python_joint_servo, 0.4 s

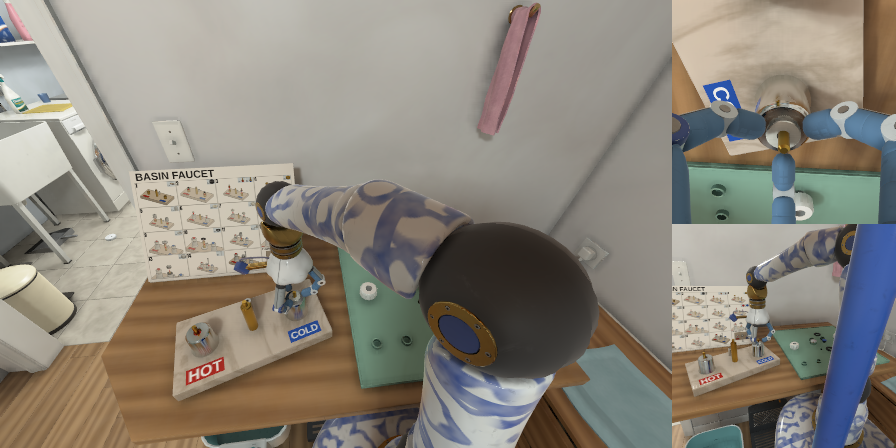R joints -4 4 27 110 -2 67 58, 380 184 85, 0 1 -100, 89 -45 0, 31, tips 0 -23 133, 20 12 133, -20 11 133. Torso joints 374. Base. Camera 25 139 570, 77 -11 -62, -14 -99 0
arm.servo_j([-0.068, 0.064, 0.471, 1.912, -0.028, 1.168, 1.021])
arm.gripper.move(0.031)
arm.move_thumb(0.000, -0.023, 0.133)
arm.move_index(0.020, 0.012, 0.133)
arm.move_middle(-0.020, 0.011, 0.133)
torso.move(0.374)
base.move(0.000, 0.000, 0.000)

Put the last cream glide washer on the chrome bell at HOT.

arm.servo_j([-0.042, 0.027, 0.449, 1.879, -0.008, 1.234, 0.948])
arm.move_thumb(0.000, -0.024, 0.133)
arm.move_index(0.021, 0.012, 0.133)
arm.move_middle(-0.021, 0.011, 0.132)
